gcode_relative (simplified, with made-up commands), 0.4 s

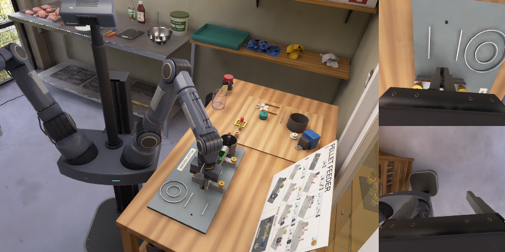R 298 -341 249, 0 0 -100, 0 -100 0, 110. L 310 458 62, 0 0 -100, -38 -93 0, 6. Base. Camera 1008 398 910, -78 -1 -62, -6 100 5

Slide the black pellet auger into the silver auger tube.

T2 G91 G1 X-2.5 Y1.3 Z0.0 A-0.1 B-0.1 C0.0 S19.5
